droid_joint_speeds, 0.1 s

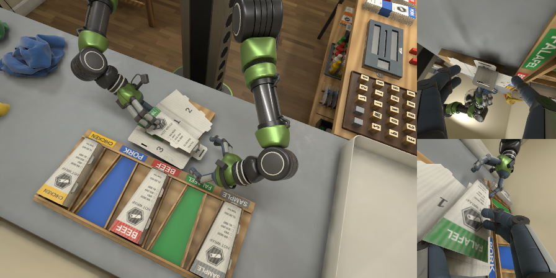R joints -32 28 48 46 -75 -41, 518 268 81, 13 95 -29, 62 14 77, 36, tips 0 -54 146, 12 0 140, -12 0 141. L joints 45 31 46 49 -86 151, 502 443 60, -18 -75 -63, 97 -1 -26, 90, tips 0 54 146, 12 -53 147, -12 -53 147. Torso joints 692. Base. Camera 722 564 676, -40 -21 -89, -59 80 7

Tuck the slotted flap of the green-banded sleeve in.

[0.00, 0.00, 0.00, 0.00, 0.00, 0.00, 0.65, 0.000, 0.000, 0.000, 0.000, 0.000, 0.000, 0.000, 0.000, 0.000, -0.07, 0.03, -0.15, -0.11, 0.13, -0.01, 0.29, 0.000, 0.000, 0.000, 0.000, 0.000, 0.000, 0.000, 0.000, 0.000, 0.000, 0.000, 0.000, 0.00]
